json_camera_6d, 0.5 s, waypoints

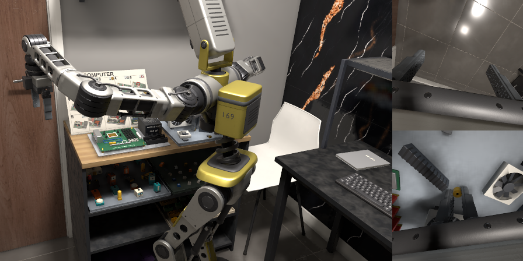R -7 -17 1898, -15 87 46, -55 32 -78, 15. L -497 -68 1187, -7 91 42, 61 37 -70, 110. Base. Camera 798, 7 -91 -41
{"right": {"position": [-0.007, -0.017, 1.898], "rotation": [0.824, 0.371, -0.428, -0.545, 0.316, -0.776], "gripper": 0.015}, "left": {"position": [-0.497, -0.068, 1.187], "rotation": [0.787, -0.203, 0.583, 0.613, 0.370, -0.698], "gripper": 0.110}, "base": [0.000, 0.000, 0.000]}

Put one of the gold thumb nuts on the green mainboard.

{"right": {"position": [-0.006, -0.034, 1.890], "rotation": [0.824, 0.370, -0.428, -0.545, 0.314, -0.777], "gripper": 0.010}, "left": {"position": [-0.497, -0.068, 1.187], "rotation": [0.787, -0.203, 0.583, 0.613, 0.370, -0.698], "gripper": 0.110}, "base": [0.000, 0.000, 0.000]}
